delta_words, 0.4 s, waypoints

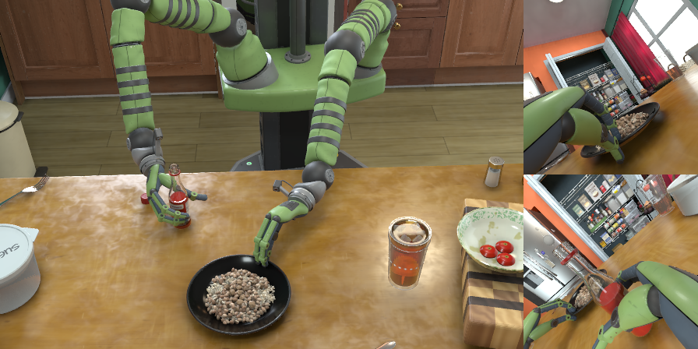R -205 1084 1230, 84 31 -45, -47 1 -88, 67, tips 15 0 145, 23 82 144, 6 82 143. L -31 1111 1071, -36 69 -62, 35 72 60, 12, tips 15 -25 147, 23 -52 144, 6 -52 144. Camera 1139, -2 63 78, 100 3 0

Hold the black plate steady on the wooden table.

R right 0 close 10t500505500i500496500m500496500 L down 1 close 6t500496500i499505499m500504499
